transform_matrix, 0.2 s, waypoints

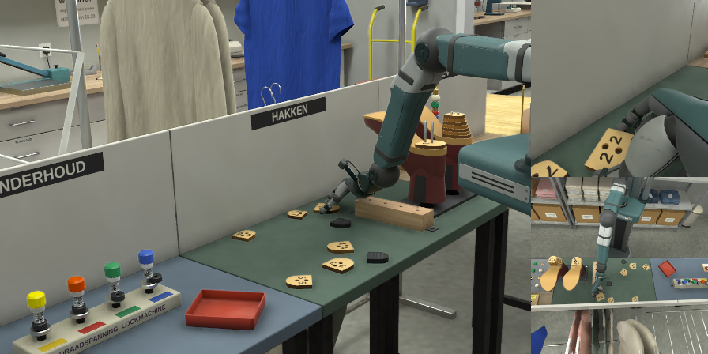R 752 150 814, 43 61 -67, 81 -58 0, 38, tips 15 10 125, 15 82 126, 7 43 68. Base. Camera -924 1005 1440, 89 -36 -28, -39 -92 -4
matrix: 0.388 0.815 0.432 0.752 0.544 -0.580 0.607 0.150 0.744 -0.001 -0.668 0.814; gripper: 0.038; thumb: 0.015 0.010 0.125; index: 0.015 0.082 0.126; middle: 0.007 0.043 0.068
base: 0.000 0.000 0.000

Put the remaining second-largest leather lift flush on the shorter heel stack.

matrix: 0.387 0.815 0.432 0.753 0.544 -0.580 0.607 0.149 0.745 0.000 -0.667 0.821; gripper: 0.023; thumb: 0.015 0.014 0.125; index: 0.015 0.078 0.126
